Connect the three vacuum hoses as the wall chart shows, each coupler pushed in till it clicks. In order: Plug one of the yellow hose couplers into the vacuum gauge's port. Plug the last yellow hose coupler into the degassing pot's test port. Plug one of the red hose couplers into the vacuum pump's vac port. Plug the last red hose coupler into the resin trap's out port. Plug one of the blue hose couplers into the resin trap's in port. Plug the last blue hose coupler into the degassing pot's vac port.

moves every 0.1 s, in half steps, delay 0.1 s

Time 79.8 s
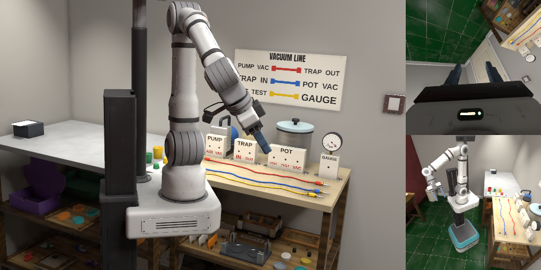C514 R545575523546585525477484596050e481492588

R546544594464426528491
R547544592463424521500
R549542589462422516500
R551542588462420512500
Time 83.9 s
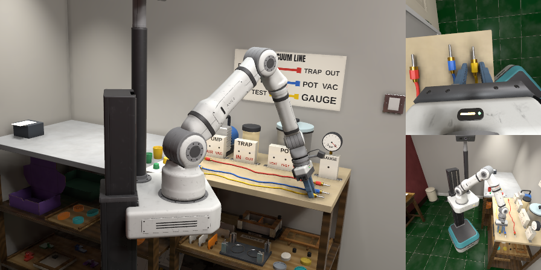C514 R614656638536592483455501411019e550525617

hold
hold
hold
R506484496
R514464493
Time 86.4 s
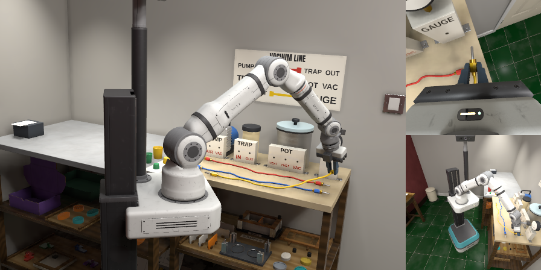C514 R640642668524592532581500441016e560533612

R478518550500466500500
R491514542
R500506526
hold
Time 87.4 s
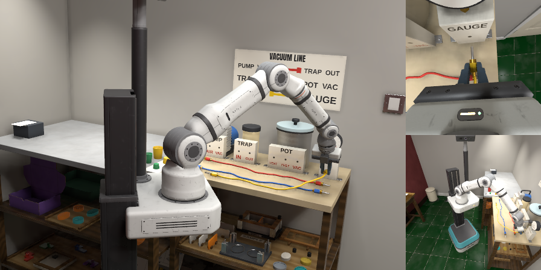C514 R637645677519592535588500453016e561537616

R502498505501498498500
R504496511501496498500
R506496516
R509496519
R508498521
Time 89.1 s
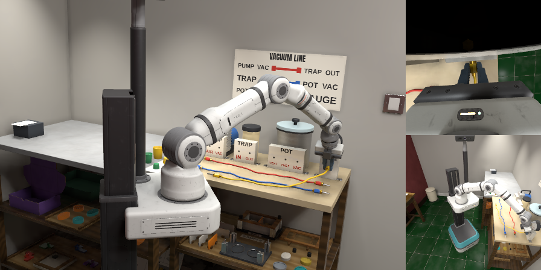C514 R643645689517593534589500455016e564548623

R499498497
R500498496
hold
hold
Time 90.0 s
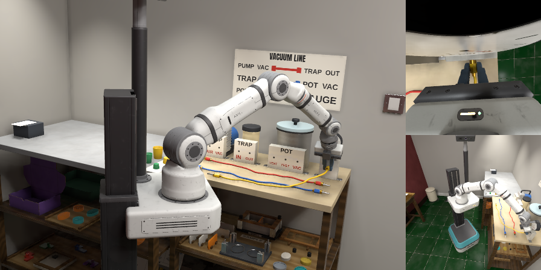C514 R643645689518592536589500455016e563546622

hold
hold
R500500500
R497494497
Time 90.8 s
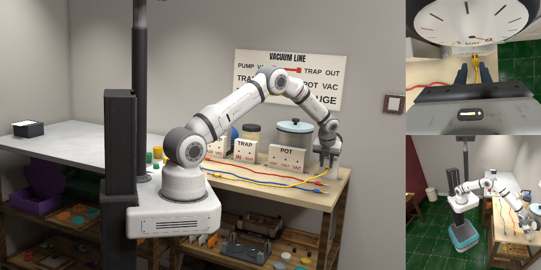C514 R637638685519591537589500455028e559536619

R379456487500490500500
R369470491497478501497
R369482495497460501500
R376490499499446502500
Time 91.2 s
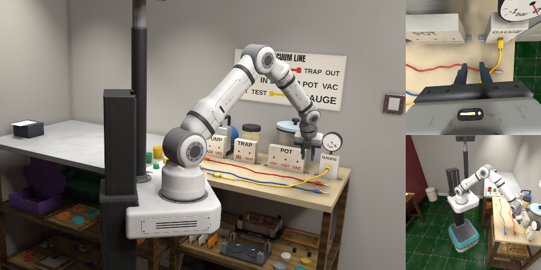C514 R611631683514591538595499468026e545520616

R382496501499436502500
R387498503499432502500
R389500504499432502500
R390500502499432502500
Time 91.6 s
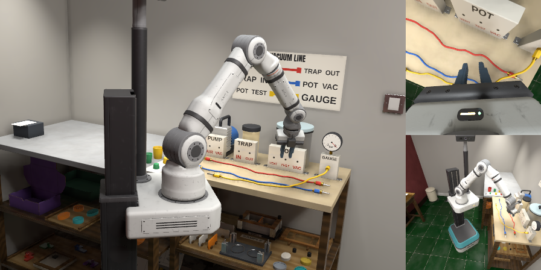C514 R588630683496592539599499513025e537514615

R391502500499432502500
R391504500498432499500
R391508500498434499500
R392508499500434500500
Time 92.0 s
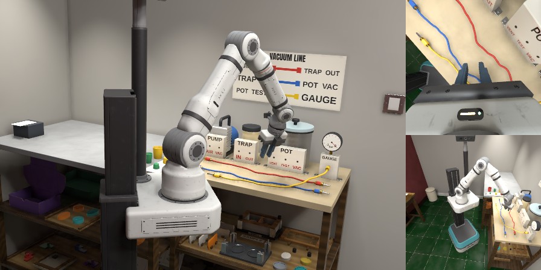C514 R566631683479592532582499557025e531512617

R390510498499434502500
R387516499500438500500
R380524500498448499500
R378534499498462499500
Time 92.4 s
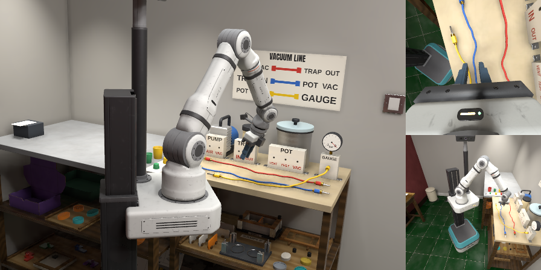C514 R543635682468593520552499586025e524511621

R386548501500478500500
R408556501
R445552502
R475540502
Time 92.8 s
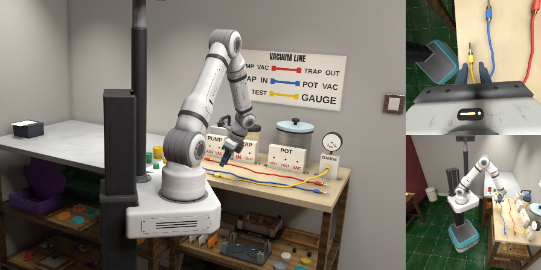C514 R524645682467593516543500590025e519512628

R493522501
R500508500
R502500501
hold
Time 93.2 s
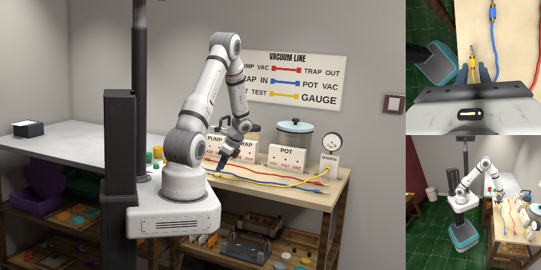C514 R523648683466593516543500590025e519514630

R500500500
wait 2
R497506501
R493514501499500502500
R490524502
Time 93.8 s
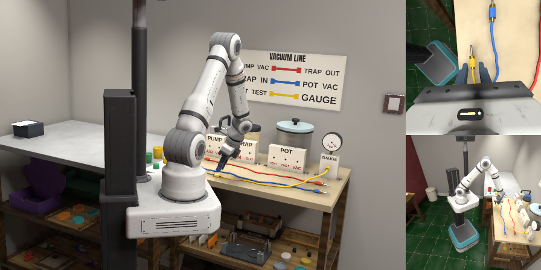C514 R523649683466593516543500590025e520515631

R490532502499498502500
R493532501
R495526502
R497514501
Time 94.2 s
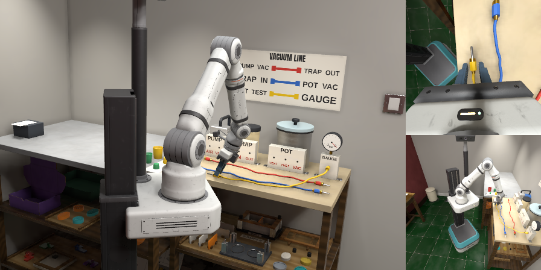C514 R521655683465592515542501591025e521519635

R498506499
hold
R498500499500500500475
hold
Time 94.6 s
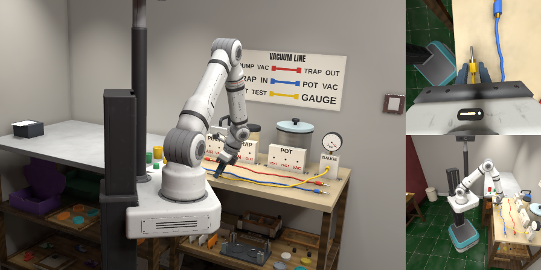C514 R521656683465592516542501591025e521519635

hold
hold
hold
hold
R503482499
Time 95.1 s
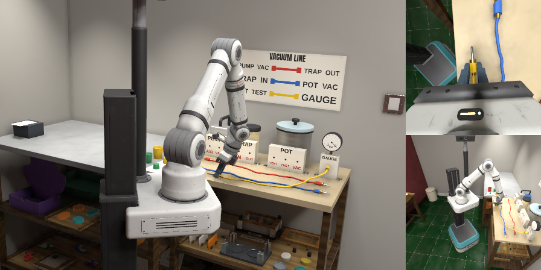C514 R521656683465592516542501591016e521519635

R509460500500502500500
R530438500500512500500
R552428501500526500500
R568440504500544500500
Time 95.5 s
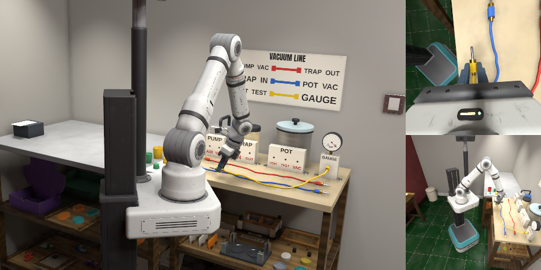C514 R526646683467592519550500587016e520513628

R570460504500556500500
R567478505500562500500
R567486505500564500500
R568492504500566500500
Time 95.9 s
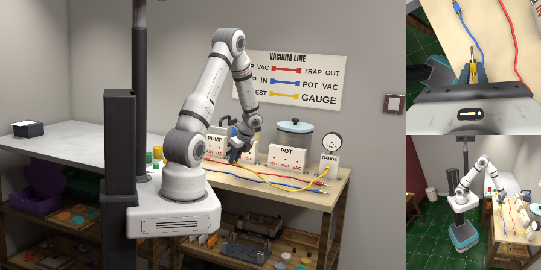C514 R540639684477592531581501559016e522510621

R566496505500564500500
R566500505500564500500
R567500505501564498500
R567502505501564498500
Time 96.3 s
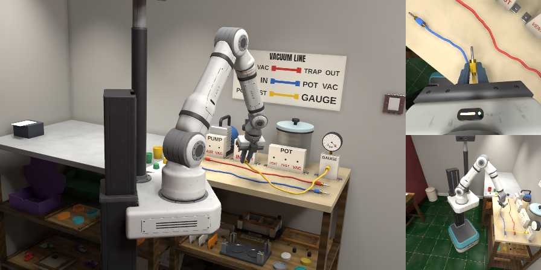C514 R554639685493592538599501517016e524510619

R567504505500564500500
R569506508498564499500
R574506510498562499500
R591508518498556499500
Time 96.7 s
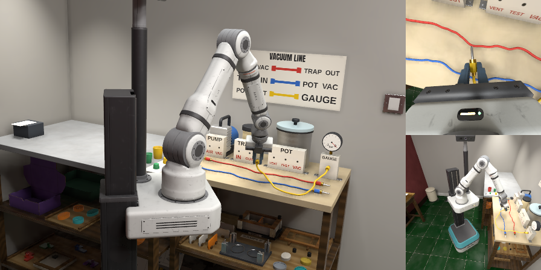C514 R568640687510592538596500473016e527512621

R606512527500544500500
R611516542500526500500
R598516551
R570514550
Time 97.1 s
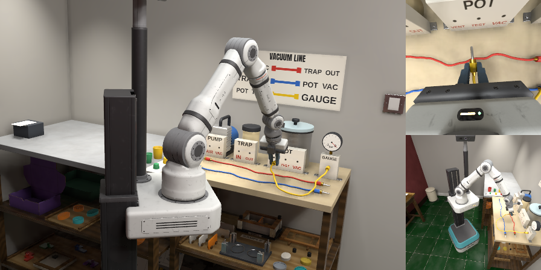C514 R589643695517592535589501454016e536521627

R540510539
R516504522
hold
R501498503
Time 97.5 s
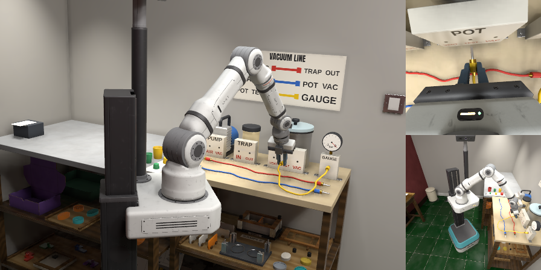C514 R595644701518592535589500454016e539526630

hold
hold
hold
R500500504500502500500
R503500512500504500500
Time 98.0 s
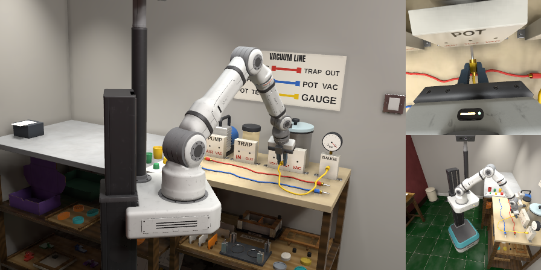C514 R595644701518592535589500454016e539526630

R505500518
R510500522
R514498523
R516498529
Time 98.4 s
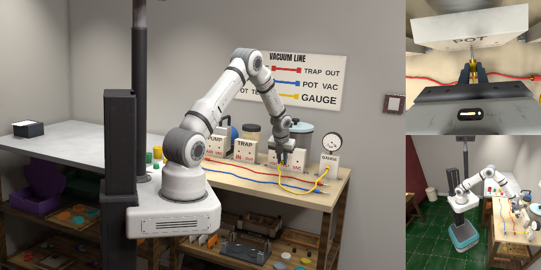C514 R596645705518592535588501453016e540528632

R519500532
R520500535
R521500537501500498500
R525500543
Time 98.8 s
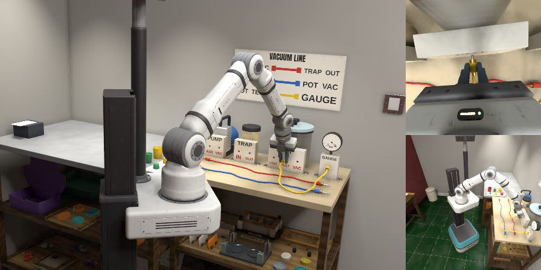C514 R598644709517593534588501453016e541532635

R523500538
hold
R513500521
R507500509
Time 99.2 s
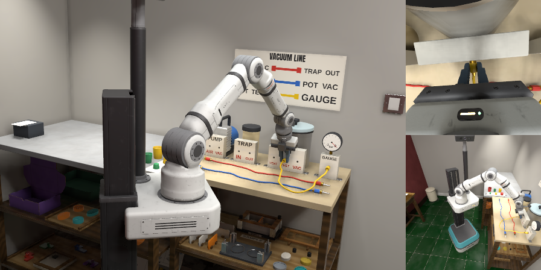C514 R599644711516593532589501454016e542534636

R503500503
R499500497
hold
R500498496
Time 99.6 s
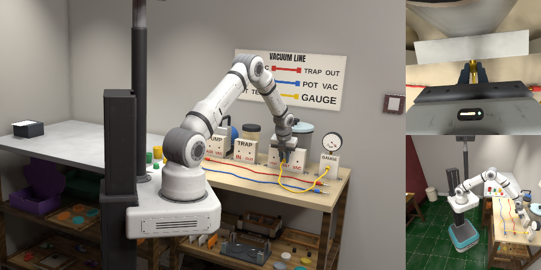C514 R599645711518592534589500454016e541532635

hold
hold
R500498500500500500500
hold
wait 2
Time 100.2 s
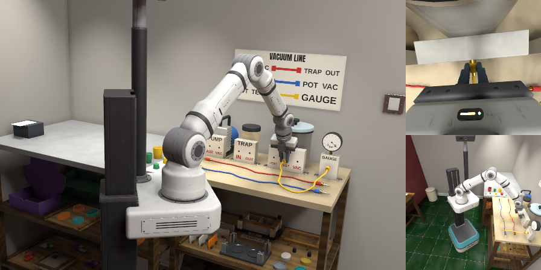C514 R599645711518592534589500454016e541532635

R498498499500500500512
hold
hold
R500500500
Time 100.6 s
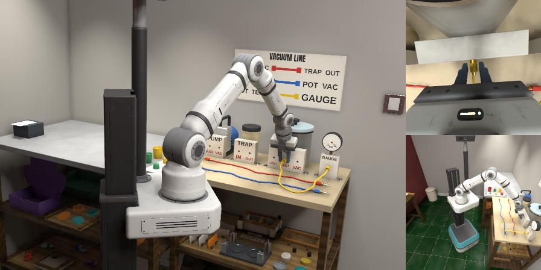C514 R599644711518592534589500454028e541532635

R499496497
R491480490503502499500
R472460488503502499503
R440446492
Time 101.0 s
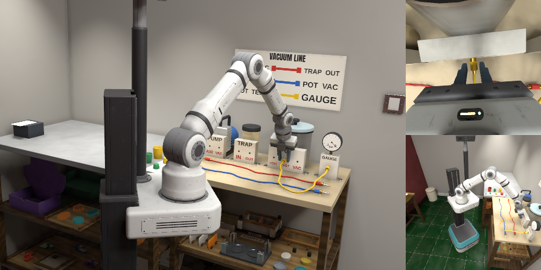C514 R597641709518592535588500453028e539528633

R413444506500494500506
R393456521498480499500
R387470529498462499500
R393486534499446502500
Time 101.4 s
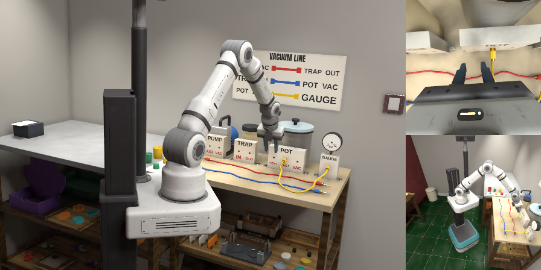C514 R577631712514592536594499465034e528519631

R405492533499438502500
R412496532499436502500
R414498532499434502500
R416502533499434502500
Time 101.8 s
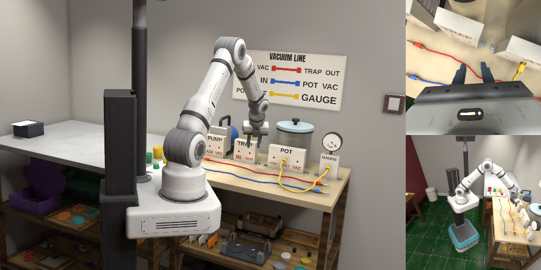C514 R558631718497593538600500508034e523518633

R418504532502434501500
R417506531502436501500
R417506530500436500500
R419508530498436499500
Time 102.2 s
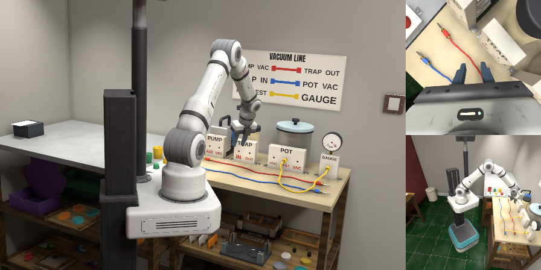C514 R541632725481593533586500551034e520521638

R418512534500436500500
R412522538499440502500
R407534543499450502500
R414552548500468500500
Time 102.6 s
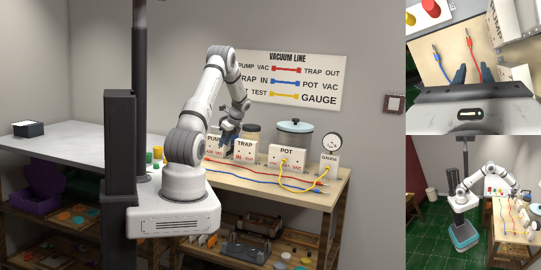C514 R524636732470593521558500581034e516528647

R433560545500486500500
R464554532502496501500
R488538519
R501520507
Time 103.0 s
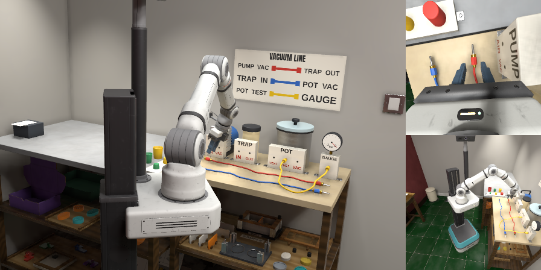C514 R514647739468593519552500585034e513537655

R501508503
hold
hold
R495514502
R487532505500498500500
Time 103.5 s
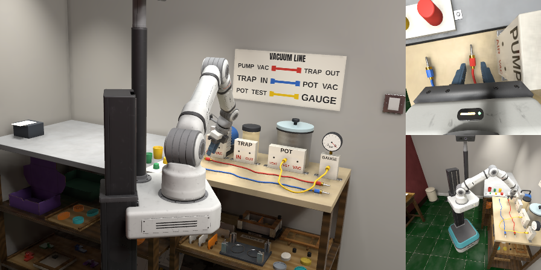C514 R514648739468593520553500585034e513538656

R484542506
R489540504
R495524502
hold
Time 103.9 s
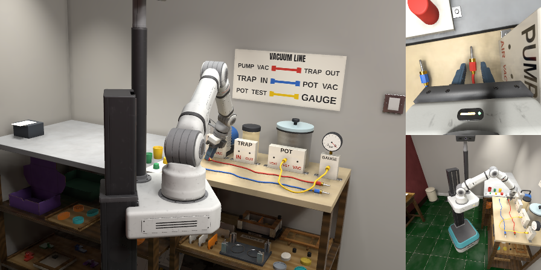C514 R512656740468593519552500586034e512543659

hold
R500500500500500500466
hold
hold
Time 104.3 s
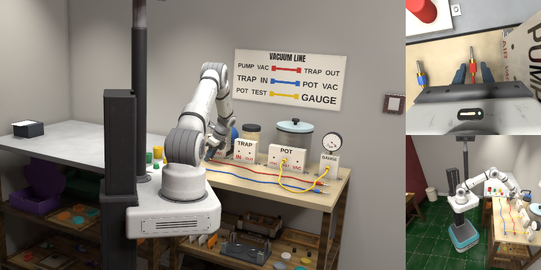C514 R512656740468593519552500586029e512543659

hold
hold
hold
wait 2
R487486501
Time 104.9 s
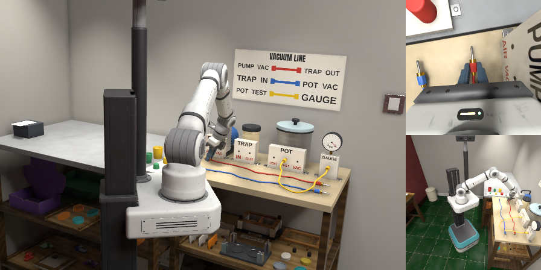C514 R512656740468593519552500586016e512543659

R469472502
R442448503
R426436500500504500500
R426434499500524500500
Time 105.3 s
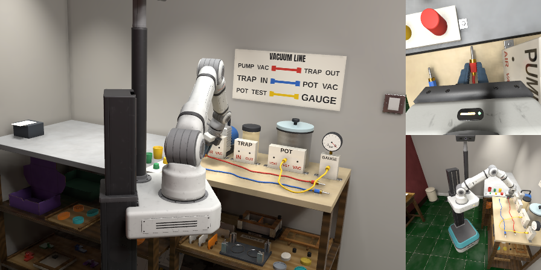C514 R502647741468593520553500585016e506536656

R442446492498544499500
R467466486497558501500
R489482480500562500500
R511498479500564500500
